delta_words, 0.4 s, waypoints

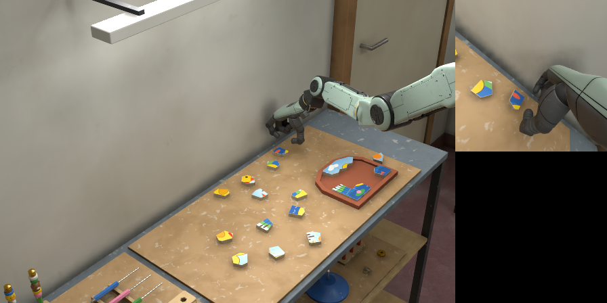R 172 1176 1884, 0 100 0, -81 0 58, 28, tips 22 23 129, 22 89 130, 8 52 89, -13 49 79. Base. Camera 1227, -1 54 84, 100 2 0

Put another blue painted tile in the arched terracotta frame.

R left 10 down 15 near 15 tipaway 0 open 1t500500500i499500500m500500500r500500499 B500500500
